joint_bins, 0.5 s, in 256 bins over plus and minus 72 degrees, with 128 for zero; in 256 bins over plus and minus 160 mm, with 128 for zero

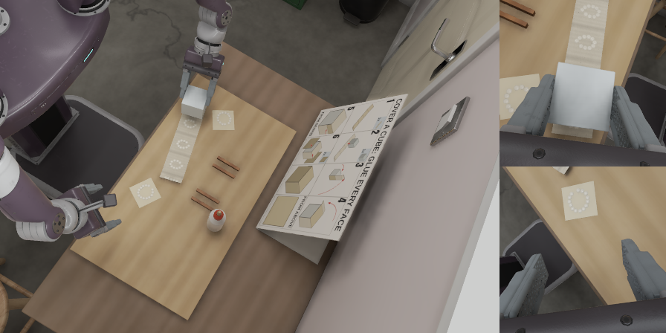R joints 23 27 10 119 46 40 57, 394 -218 137, 10 46 -88, 87 -47 -15, 80. L joints 18 14 50 95 -117 -45 -149, 410 156 101, 16 -61 -77, -97 -25 0, 59. Torso joints 676. Base. Camera 661 -338 1136, -3 36 -93, 86 48 16

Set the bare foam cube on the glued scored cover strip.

128 128 128 128 128 128 128 218 129 130 130 126 129 129 125 157 128 128 128 128
